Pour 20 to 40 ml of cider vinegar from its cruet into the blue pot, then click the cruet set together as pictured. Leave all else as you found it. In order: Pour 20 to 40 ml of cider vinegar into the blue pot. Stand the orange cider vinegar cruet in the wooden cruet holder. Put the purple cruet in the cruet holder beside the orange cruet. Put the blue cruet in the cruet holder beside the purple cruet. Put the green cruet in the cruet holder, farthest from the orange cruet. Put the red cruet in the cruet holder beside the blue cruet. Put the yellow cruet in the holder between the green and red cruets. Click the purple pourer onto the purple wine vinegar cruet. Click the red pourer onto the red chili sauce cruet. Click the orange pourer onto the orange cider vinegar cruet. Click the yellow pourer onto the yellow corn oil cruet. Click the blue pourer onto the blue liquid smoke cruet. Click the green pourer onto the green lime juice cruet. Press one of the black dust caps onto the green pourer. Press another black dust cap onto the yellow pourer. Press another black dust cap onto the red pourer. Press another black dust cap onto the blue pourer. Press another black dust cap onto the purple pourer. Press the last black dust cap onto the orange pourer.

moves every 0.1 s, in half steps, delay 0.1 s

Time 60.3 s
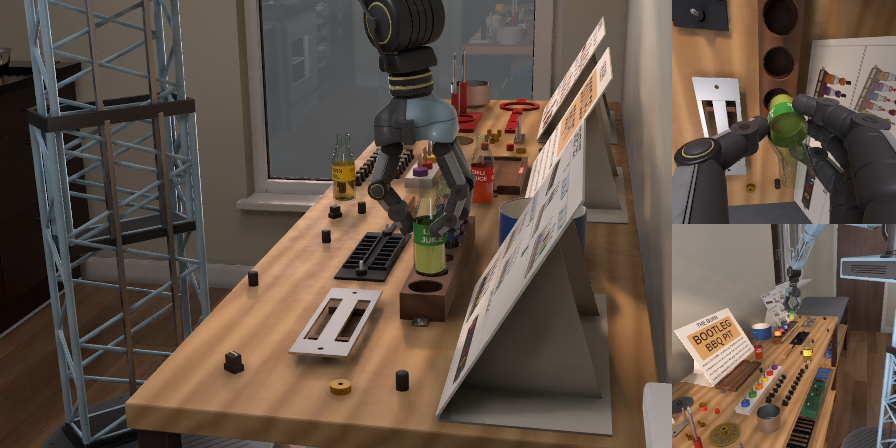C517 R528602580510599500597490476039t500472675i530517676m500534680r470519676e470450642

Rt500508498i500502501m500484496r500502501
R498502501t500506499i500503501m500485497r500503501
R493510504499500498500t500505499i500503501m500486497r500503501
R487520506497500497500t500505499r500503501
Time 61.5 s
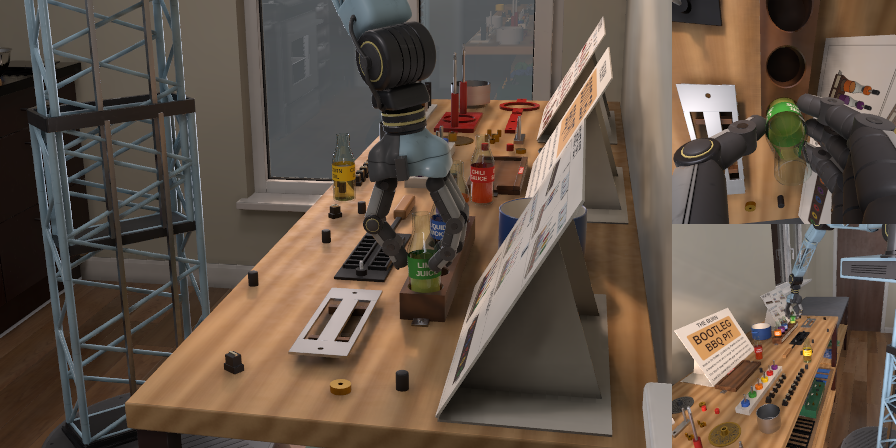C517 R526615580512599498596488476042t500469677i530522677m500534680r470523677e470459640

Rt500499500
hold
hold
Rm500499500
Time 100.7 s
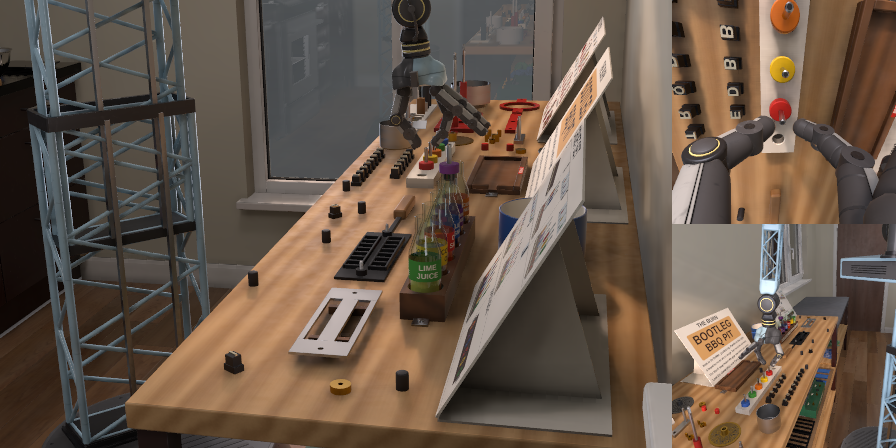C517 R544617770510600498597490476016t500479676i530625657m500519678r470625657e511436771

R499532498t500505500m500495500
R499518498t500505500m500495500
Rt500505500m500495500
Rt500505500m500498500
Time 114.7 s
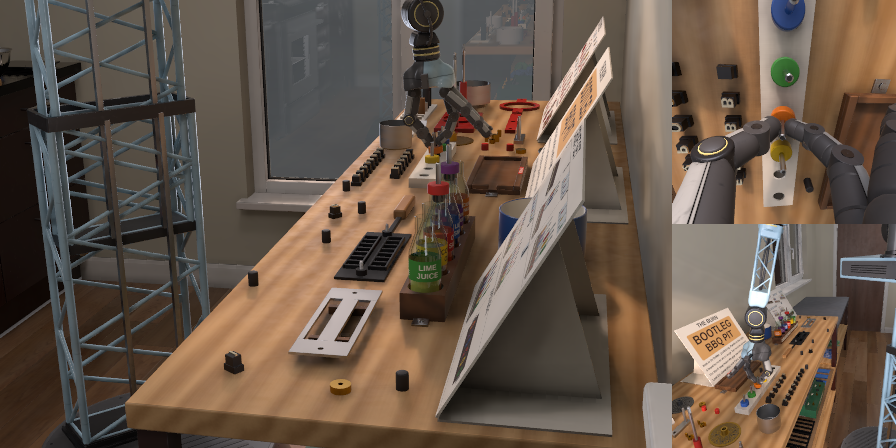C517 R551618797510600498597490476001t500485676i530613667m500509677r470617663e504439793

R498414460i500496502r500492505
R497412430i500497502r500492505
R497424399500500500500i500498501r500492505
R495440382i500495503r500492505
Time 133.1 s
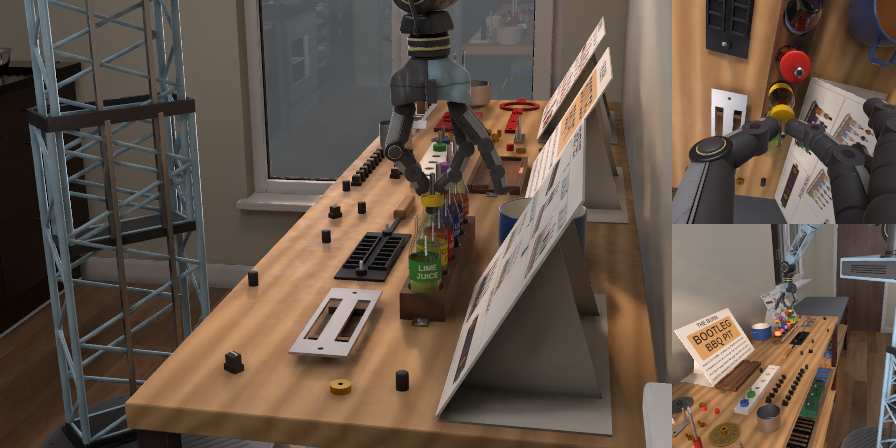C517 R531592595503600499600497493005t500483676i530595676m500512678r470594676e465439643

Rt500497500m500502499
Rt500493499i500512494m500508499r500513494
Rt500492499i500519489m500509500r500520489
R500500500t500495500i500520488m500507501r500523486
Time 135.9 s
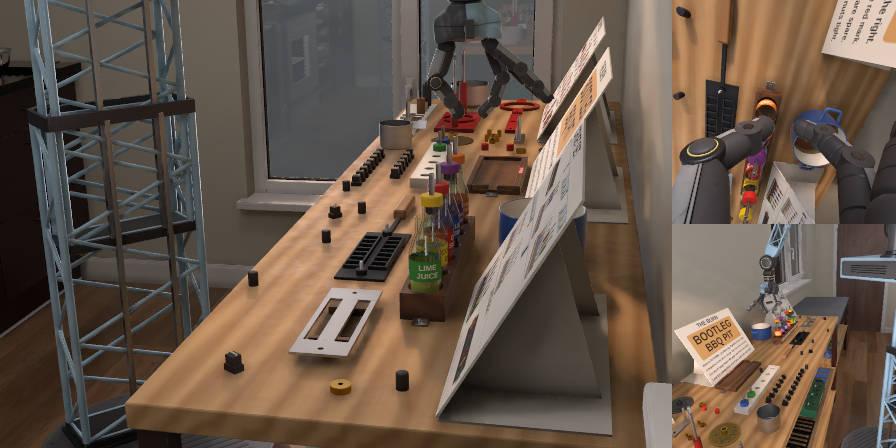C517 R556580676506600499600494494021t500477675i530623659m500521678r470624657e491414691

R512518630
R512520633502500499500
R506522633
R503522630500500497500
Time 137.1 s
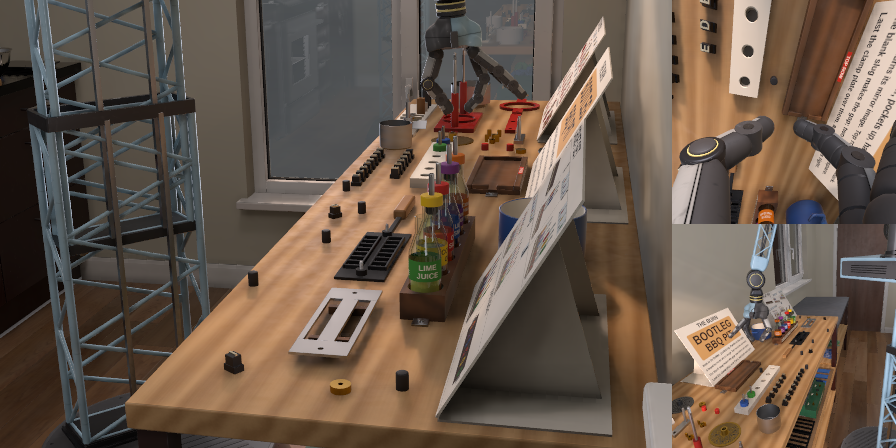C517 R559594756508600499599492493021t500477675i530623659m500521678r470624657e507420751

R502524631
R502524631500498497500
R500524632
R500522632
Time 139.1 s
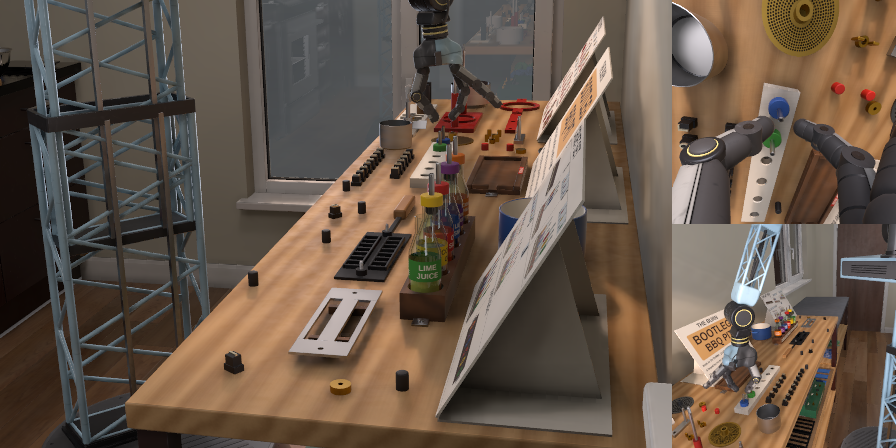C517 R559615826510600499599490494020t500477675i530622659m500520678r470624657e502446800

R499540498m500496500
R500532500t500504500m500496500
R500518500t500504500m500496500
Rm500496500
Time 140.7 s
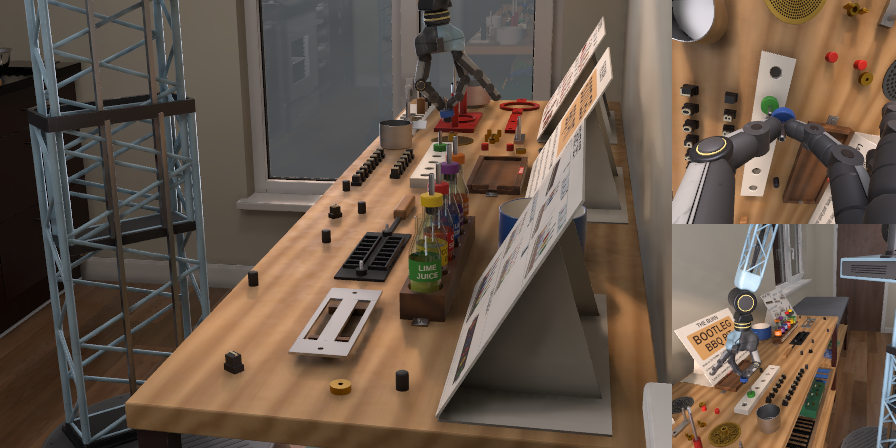C517 R560601808511599500599489494001t500485675i530609670m500509676r470609669e502428785

R502460374i500498501r500492505
R502464371i500496502r500492505
R502464371
R502468371i500496502r500497501
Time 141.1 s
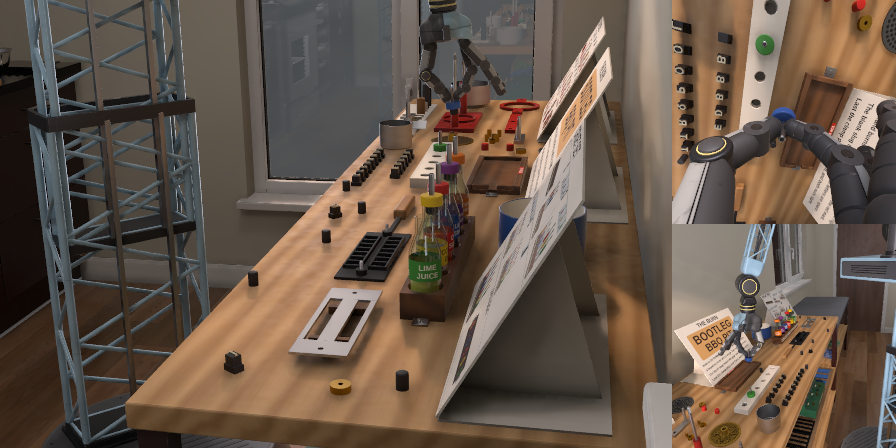C517 R560592783511599500599489494001t500485675i530604672m500509676r470600674e504419765

R503468372i500496502r500499500
R504468370i500495502
R505466371r500498501
R502468371i500496502r500497501
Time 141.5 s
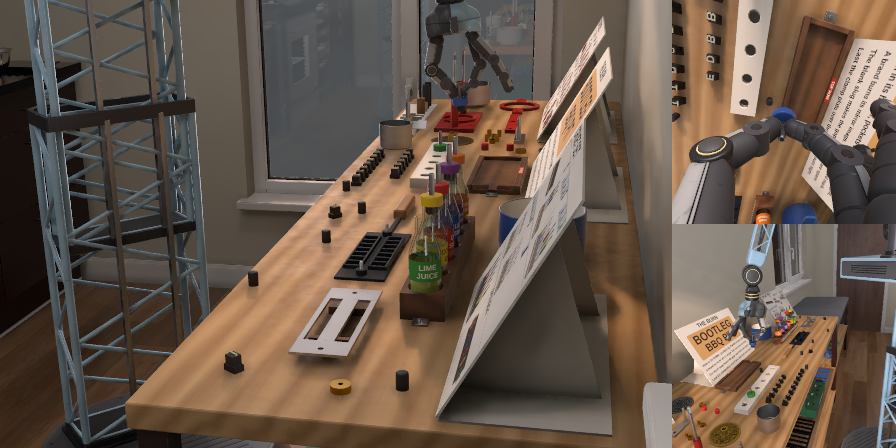C517 R561586756510599500599490494001t500485675i530599674m500509676r470598675e503412745

R502468371i500496502
R502468371
R502468371
R499470371
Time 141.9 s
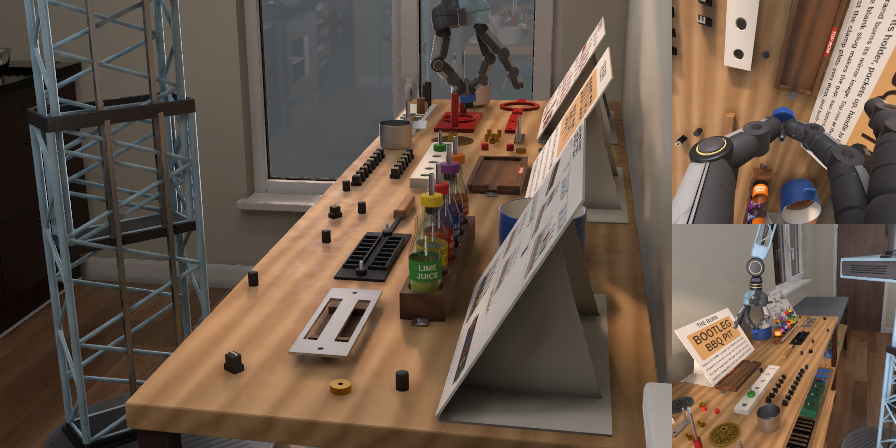C517 R562579730510599500599490494001t500485675i530595676m500509676r470595676e498408724

R497472370
R492472369
R488474370
R482480369
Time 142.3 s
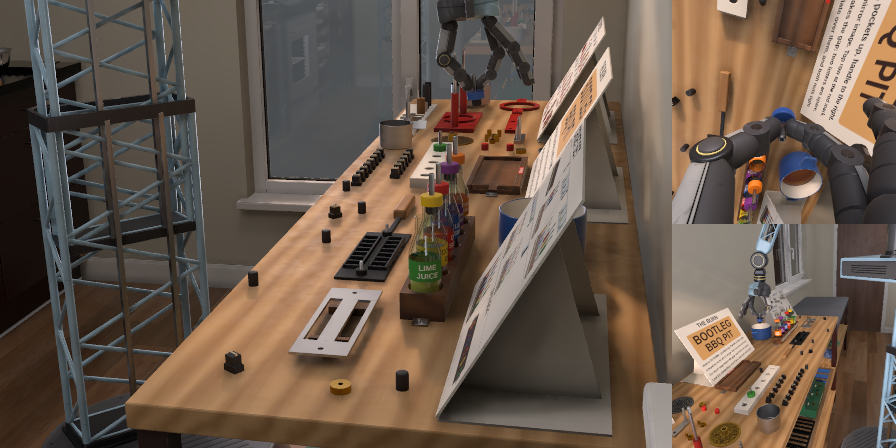C517 R561574704510599500599490494001t500485675i530595677m500509676r470595676e492406705

R478482370
R474486371
R469488372
R465492373
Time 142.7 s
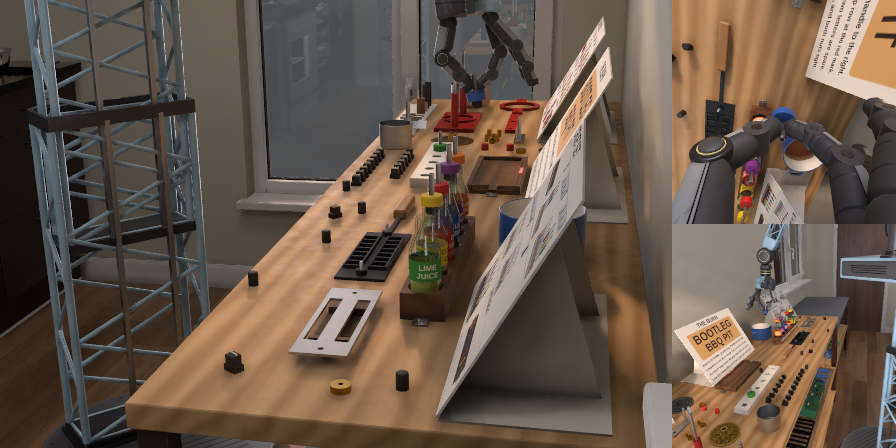C517 R557570678510599500599490494000t500485675i530595677m500509676r470595676e483406688

R459494373e447510414
R455500374e445514415
R454506375e451518421
R455516379e456524428
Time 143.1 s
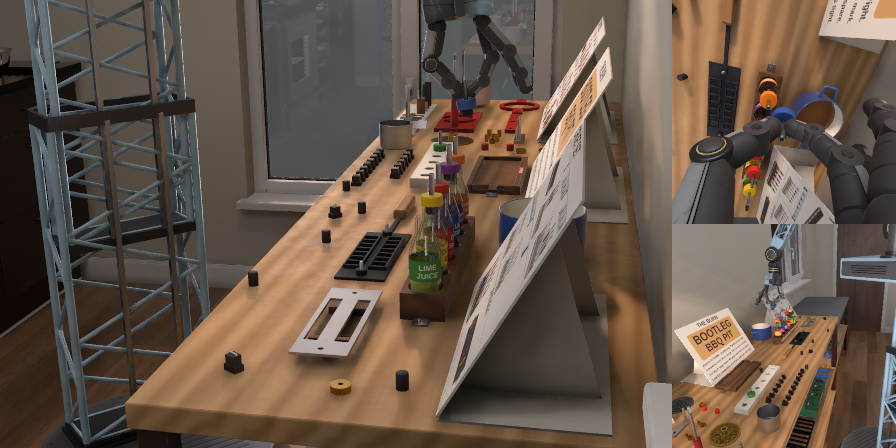C517 R549569652510599500599490494000t500485675i530595677m500509676r470595676e473409671

R454526385499500498500e460532429
R462544401e473544436
R470558423e489552446
R484562459e506550466
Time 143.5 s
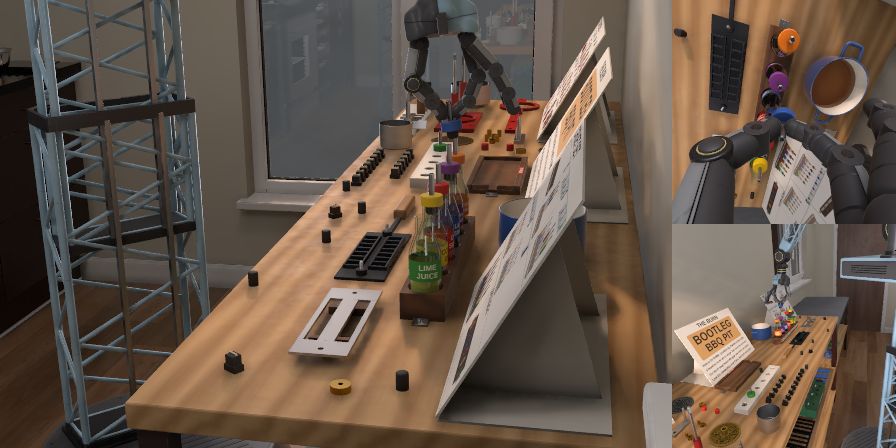C517 R540576630511599500599489494000t500485675i530595677m500509676r470595676e467418657

R494552484e513538484
R500530500e512520495
Re506506501
hold
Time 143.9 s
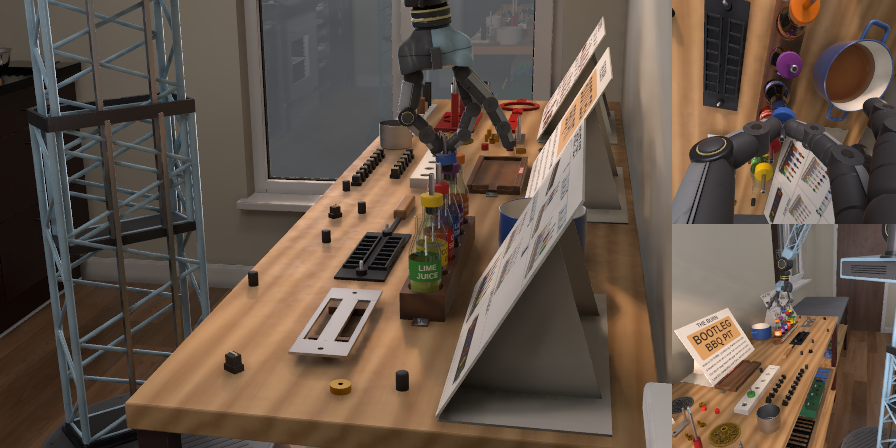C517 R539585626511599500599489494000t500485675i530595677m500509676r470595676e469423655

hold
R501500502501500504500
R503502503500500510500
R504506502500500513500
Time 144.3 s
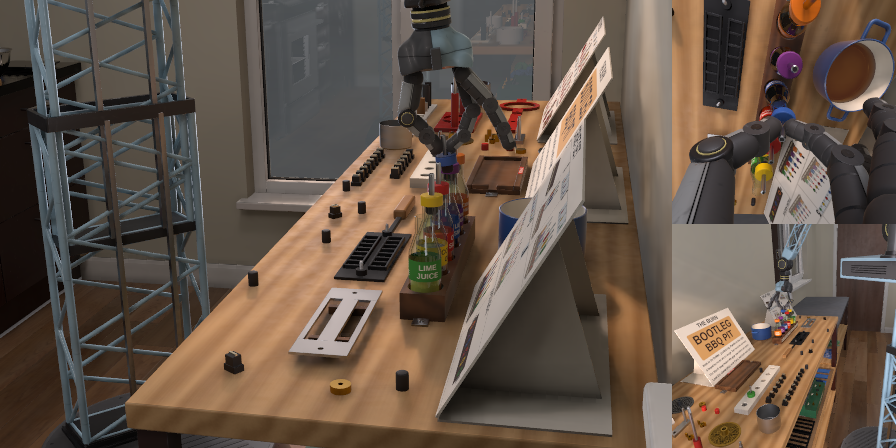C517 R539585626509600500599491494000t500485675i530595677m500509676r470595676e470424656

R505508503499500514500
R504514502500500513500t500530483m500460474
R501520502499500508500
R500526500
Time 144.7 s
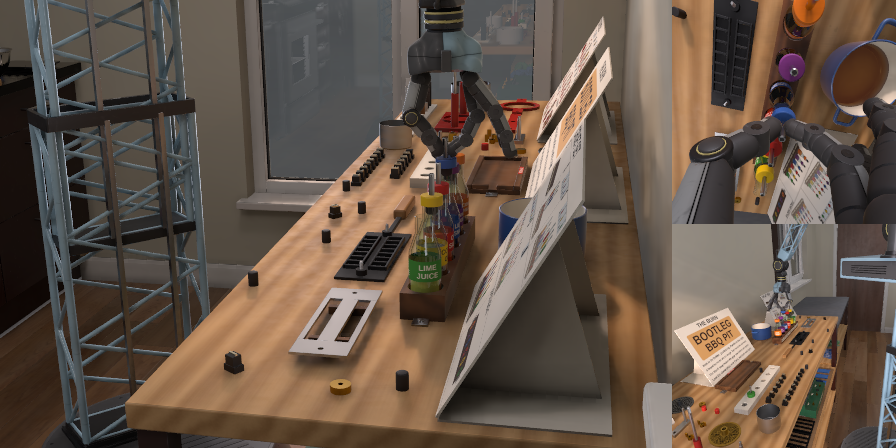C517 R540587627500600500600500494000t500486675i530595677m500509676r470595676e476427658

R500528500499500498500
R498528501499500496500
R498526501499500493500
R498526501
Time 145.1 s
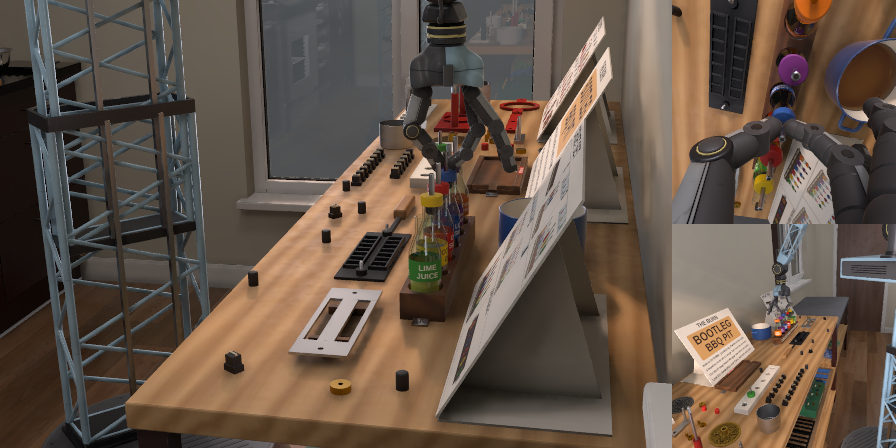C517 R540592627501600499600499494000t500486674i530595677m500510676r470595676e477430657

R498534501
R503534500t500528485m500458472
R503534500
hold
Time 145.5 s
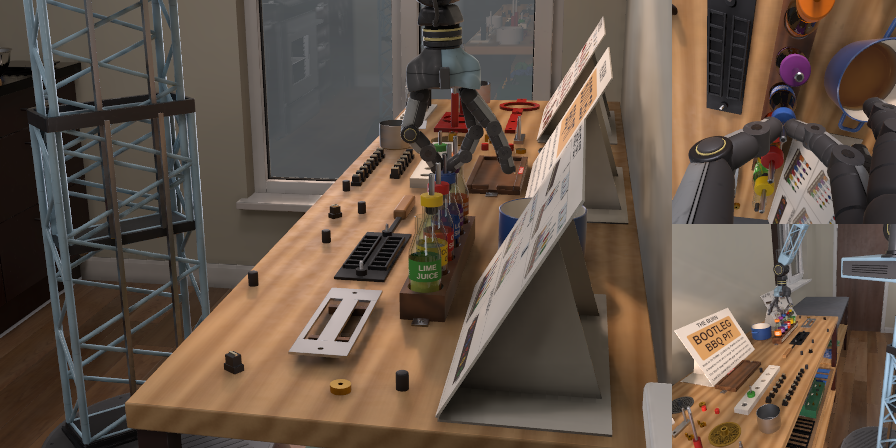C517 R539593627502600499600498494001t500486674i530595677m500510676r470595676e477430657

hold
R501516502
R501498502
R503480500
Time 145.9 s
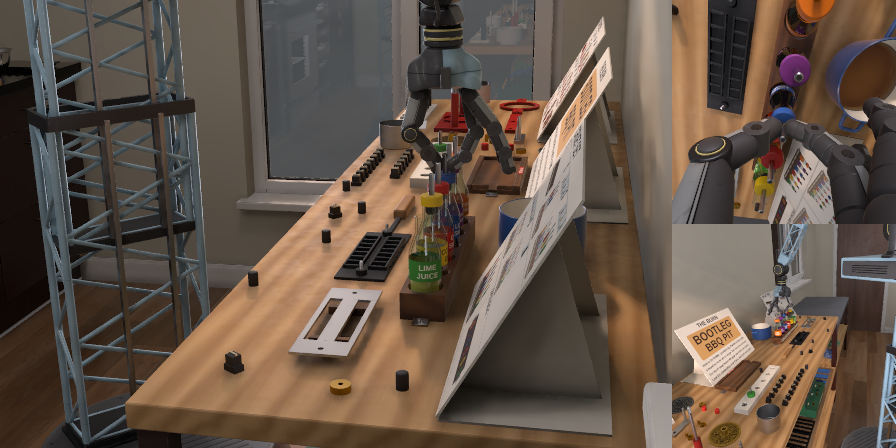C517 R539593627501600499600499494001t500486674i530595677m500509676r470595676e477430658

R500466500
R498468501
hold
R502496499
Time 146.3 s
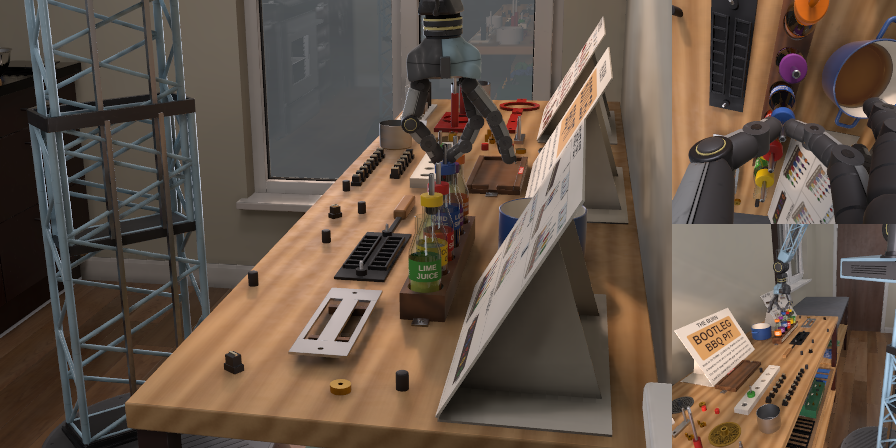C517 R539588627502600499600498494000t500485674i530595677m500509676r470595676e475426658

hold
hold
R501512502t500520491m500471484
R501524502t500505498m500492497
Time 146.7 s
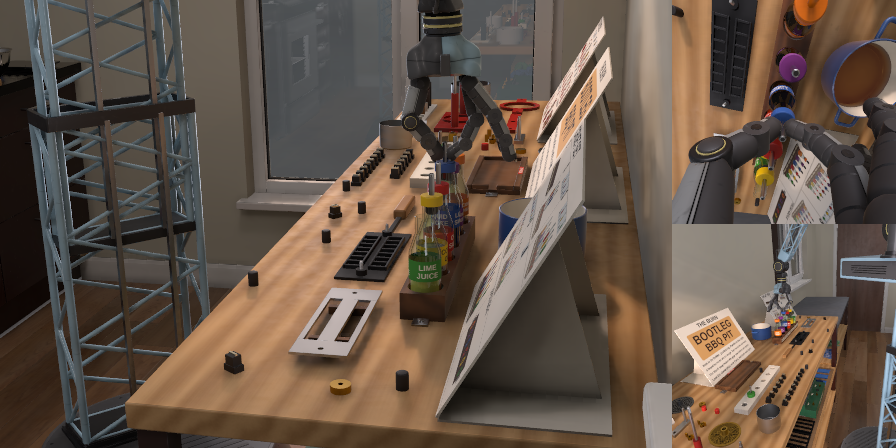C517 R539588627502600499600498494001t500485674i530595677m500509676r470595676e475427658

R501524502t500499500m500500501
R500512500m500500499
R497504500t500500499m500500499
Rt500500499m500500499
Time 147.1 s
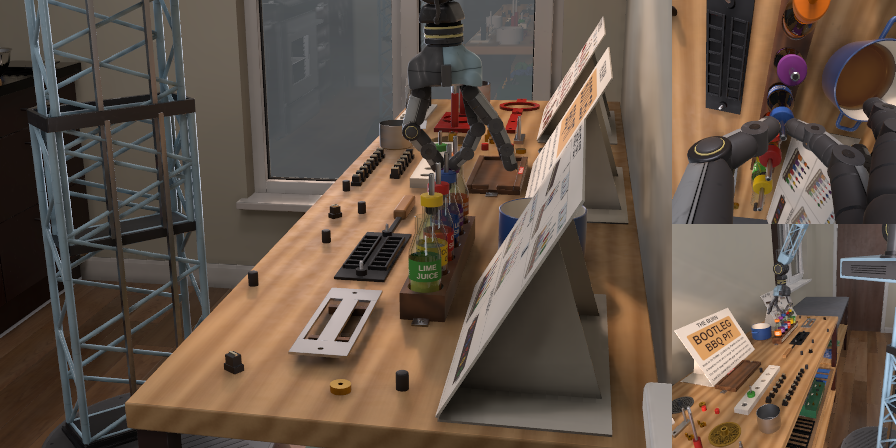C517 R540592627503600499600497494005t500483675i530595677m500511677r470595676e476429657

Rt500497499m500503499
Rt500493500i500512493m500508500r500512494
Rt500491501i500517491m500509501r500517491
Rt500494501i500520488r500517490
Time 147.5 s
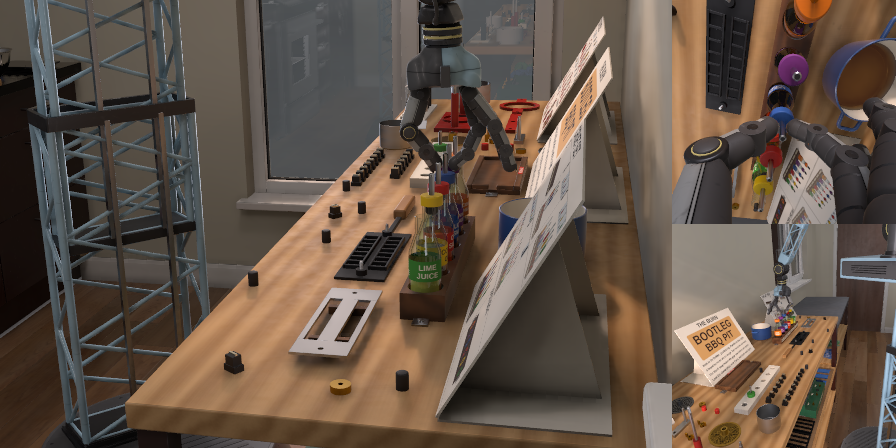C517 R540592627503600499600497494013t500479674i530600674m500516677r470600674e476429657

Rt500498501i500516489m500503501r500516489
Rt500501501i500513490r500514489
Ri500509492
Ri500506495r500506495
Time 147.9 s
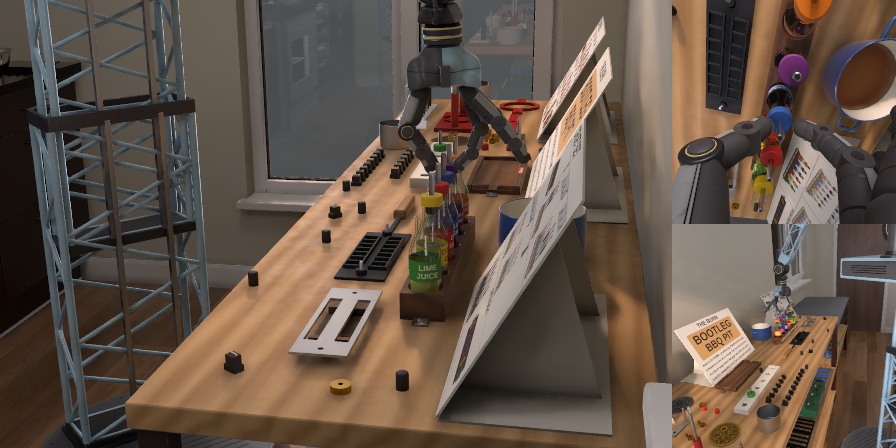C517 R540592627503600499600497494021t500476676i530620661m500521678r470620661e476429657

hold
Rr500502499
R500486500
R500466500
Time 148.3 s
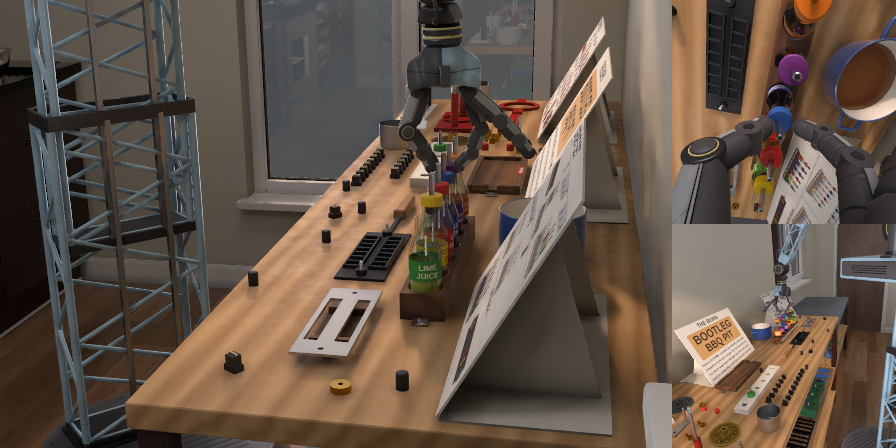C517 R540592627503600499600497494021t500477676i530624657m500521678r470625657e476429657

R502442512502502499500
R502430527
R504438559500502500500
R508458592500504500500
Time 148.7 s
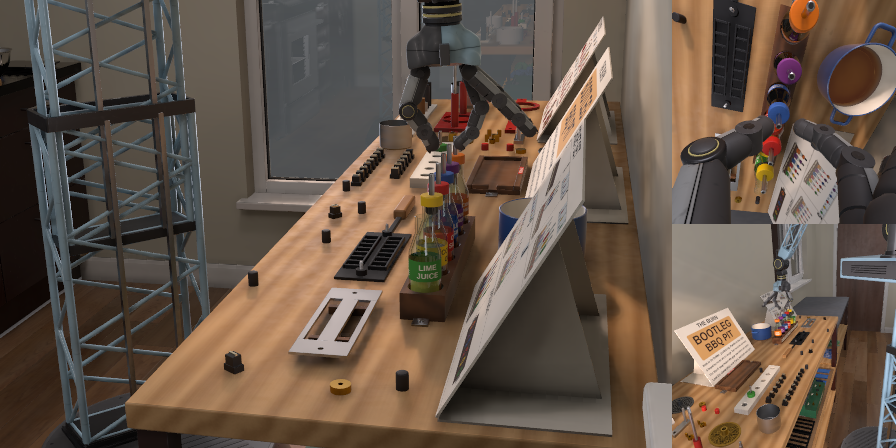C517 R540580630504600500600496493021t500477676i530624657m500521678r470625657e473418662

R510482619500504500500
R511498626500506500500
R509512627500506500500
R511518626502506499500
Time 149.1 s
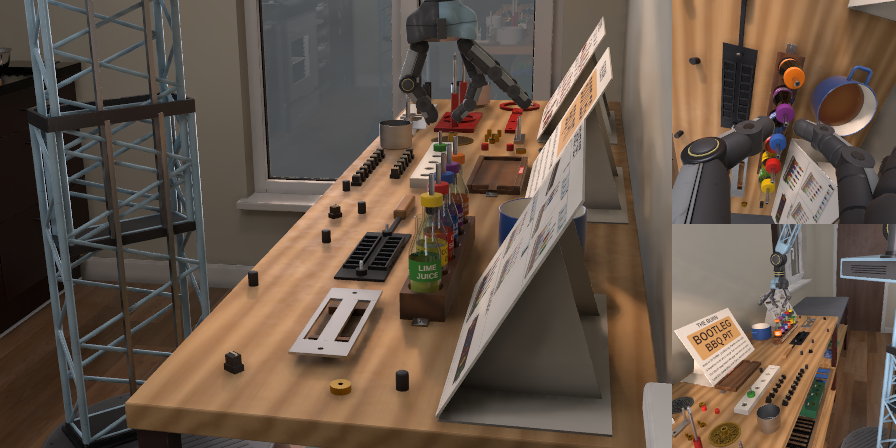C517 R542577654504600499599496489021t500477676i530624657m500521678r470625657e480411677

R512522628502506499500
R512522628500506500500
R511524629500508500500
R511524629500508497500
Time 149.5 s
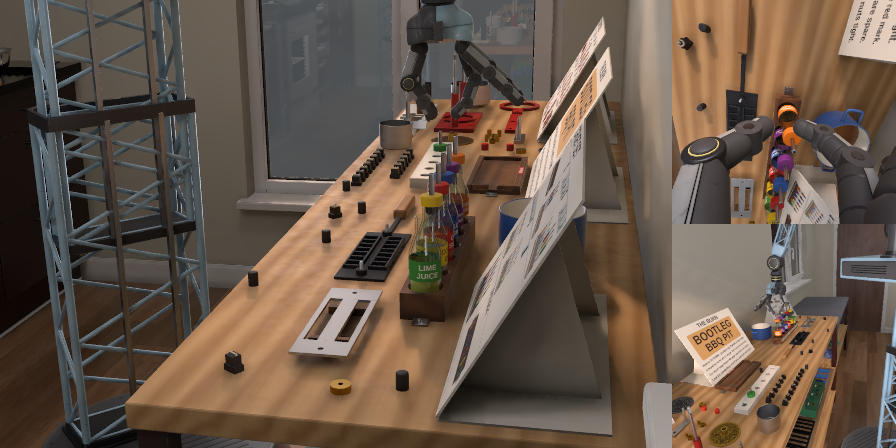C517 R544582679505600499599495485021t500477676i530624657m500521678r470625657e490410694

R511526629500508497500
R509524627502508499500
R512524628500508500500
R511524626499508498500
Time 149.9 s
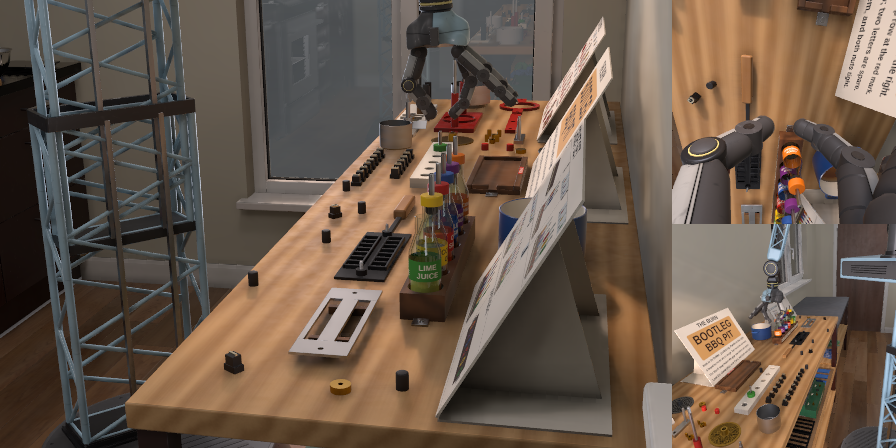C517 R546587705506600499597494479021t500477676i530624657m500521678r470625657e498411713

R511524629499506498500
R509524627500508497500
R511524626500508497500
R511524626500508497500
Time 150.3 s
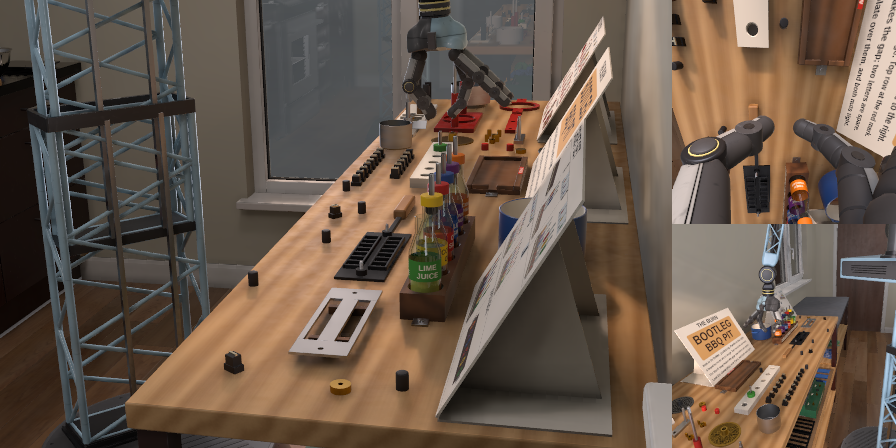C517 R548592731507600498596493473021t500477676i530624657m500521678r470625657e504414736

R511524629500506500500
R509526627500506500500
R511524626500508497500
R509524627500508497500
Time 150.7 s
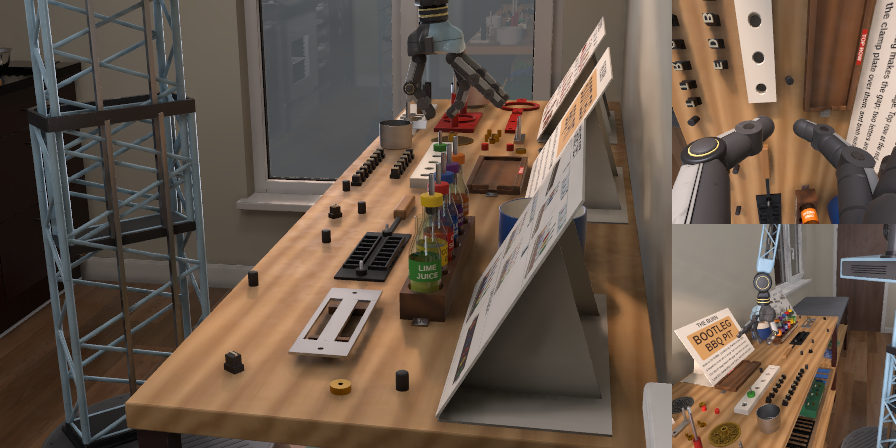C517 R551597757507600497594492468021t500477676i530624657m500521678r470625657e506420759

R509524627499506498500
R509524627499506498500
R511524626500506497500
R511524626500504497500
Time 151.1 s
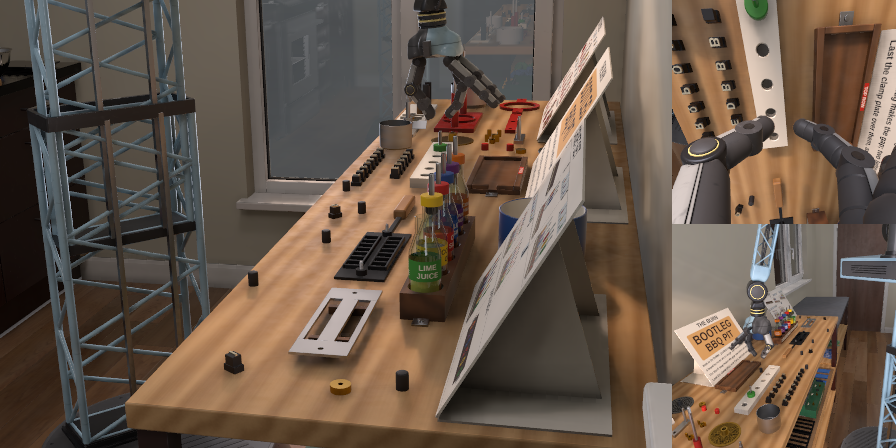C517 R552602783508600496593491463021t500477676i530624657m500521678r470625657e503427781

R509524620500504497500
R508524613
R506526586500504500500
R505528553500502500500
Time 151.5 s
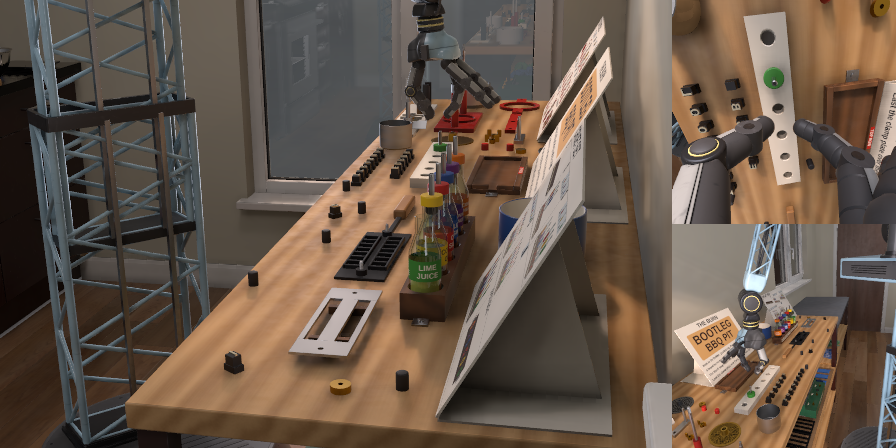C517 R554607807509600496592490461021t500477676i530624657m500521678r470625657e499435798

R504520523
hold
hold
R499498498
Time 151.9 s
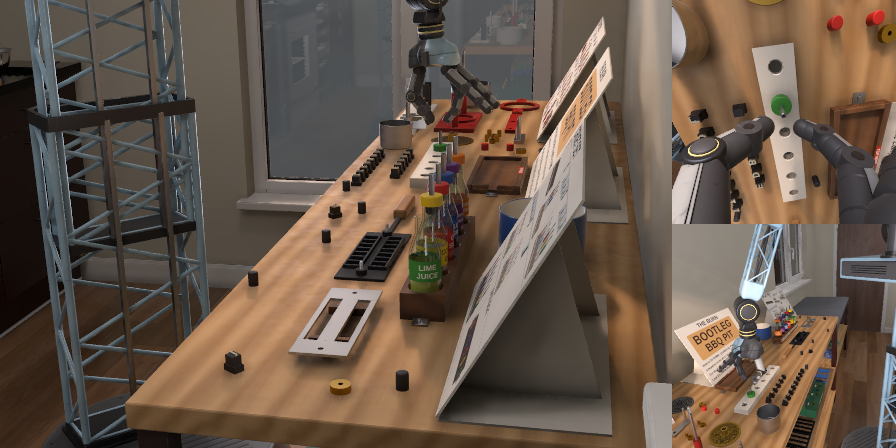C517 R555611812509600496591490460021t500477676i530624657m500521678r470625657e499438800

hold
R502512499
R506526498t500501500
R506540498t500504500m500496500
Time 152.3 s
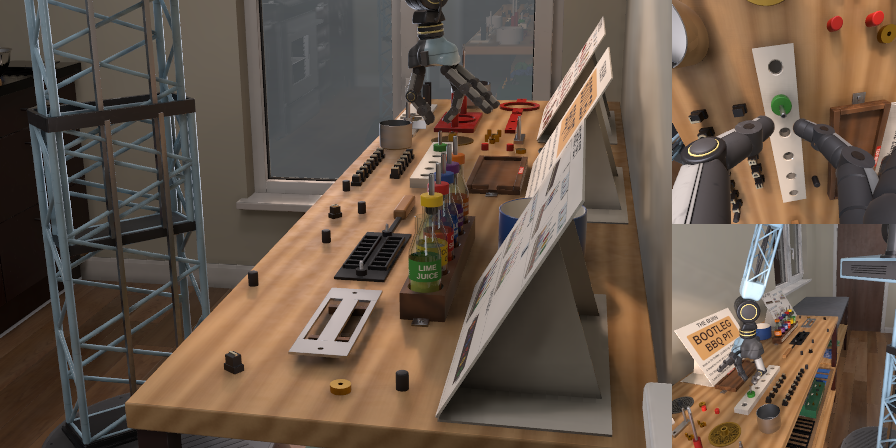C517 R555612812509600496591490460021t500477676i530624657m500521678r470625657e500440800

R503544497t500505500
R500542500t500505500m500495500
R500534500t500505500m500495500
R497522500t500505500m500495500
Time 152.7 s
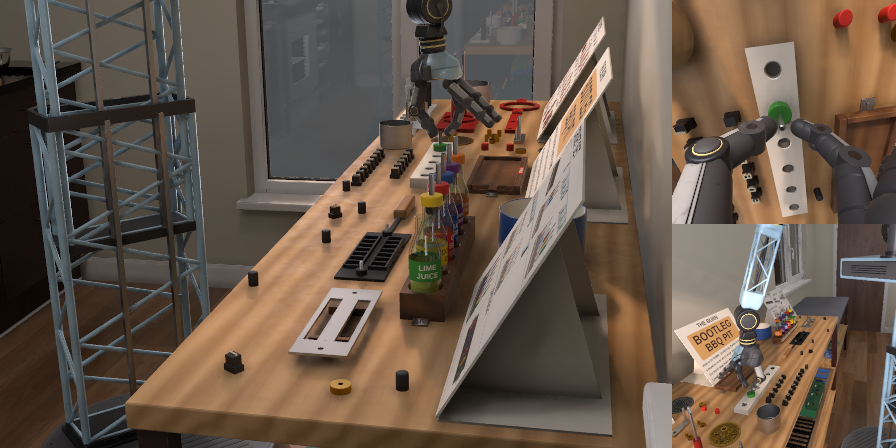C517 R556621811509600496591490460012t500481676i530624657m500517678r470625657e502447801

R499510498t500505500m500495500
Rt500505500m500495500
Rt500502499m500497499
Rt500514493i500496504m500479489r500497502
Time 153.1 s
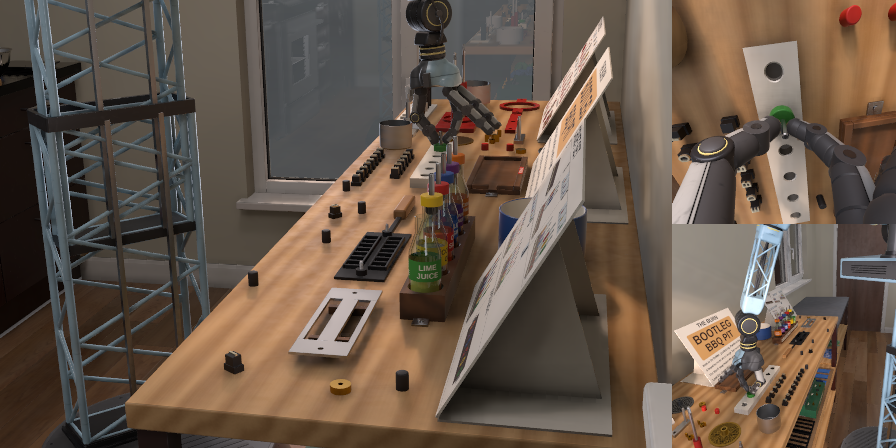C517 R556623811509600496591490460005t500485676i530624657m500513679r470625657e503448801

R500488500t500525486i500493506m500463477r500494505
R500472500t500531482i500493506m500456470r500493506
R497460487i500492506m500458472r500492506
R490458469i500492506m500458472r500492506
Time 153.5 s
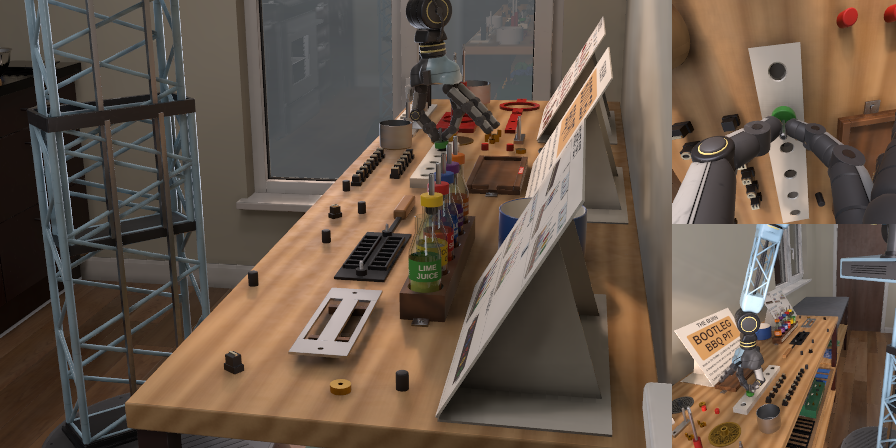C517 R556619811509599496591490460001t500486675i530618663m500510676r470619662e502444800

R484458440500502500500i500492506r500492506
R477458410500504500500i500492505r500492505
R472458385500504500500i500492505r500492505
R472458378500504500500i500493504r500492505
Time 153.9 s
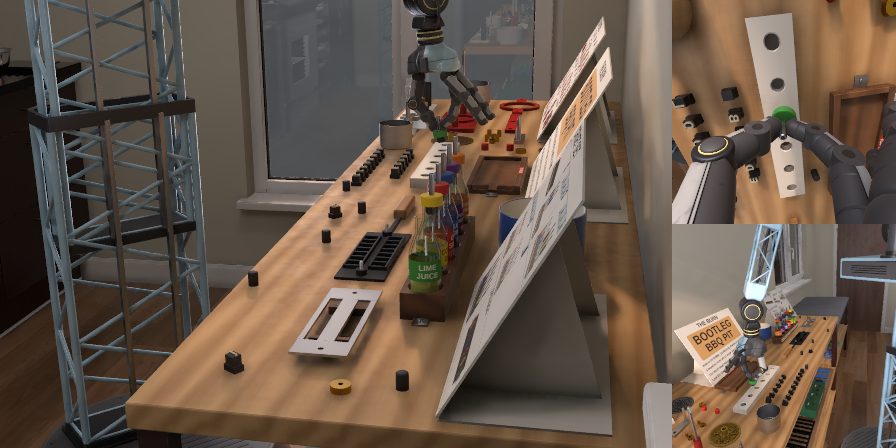C517 R553611797510599496591489459001t500486675i530608670m500510676r470609669e503433790

R470462376498504501500i500492504r500492505
R469464375498504501500r500492504
R469464375498506501500i500494503r500495502
R469462375501506502500i500494503r500497501
